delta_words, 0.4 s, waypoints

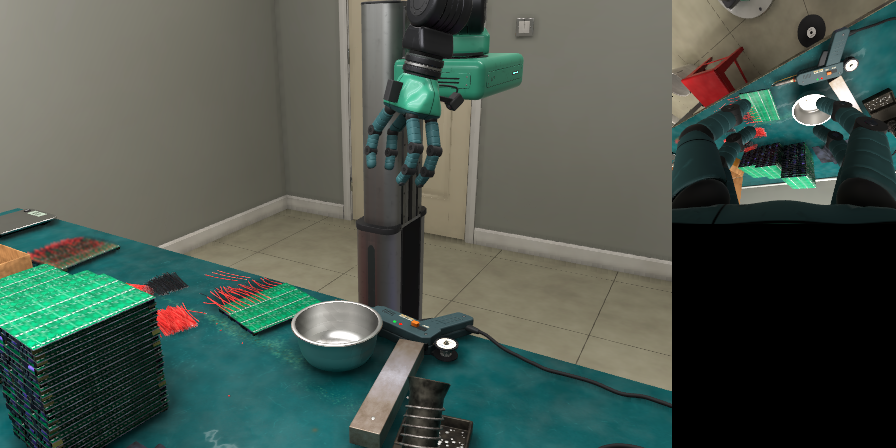R 90 221 879, -25 97 -3, 46 9 -88, 72, tips 18 -44 147, 18 44 146, -18 44 146, -18 -44 146. Camera 478, -1 33 94, 100 3 0

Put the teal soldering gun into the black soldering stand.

R right 5 up 6 near 32 tipnear 8 cw 37 tipleft 5 open 1t500499500i500501500m500501500r500499500
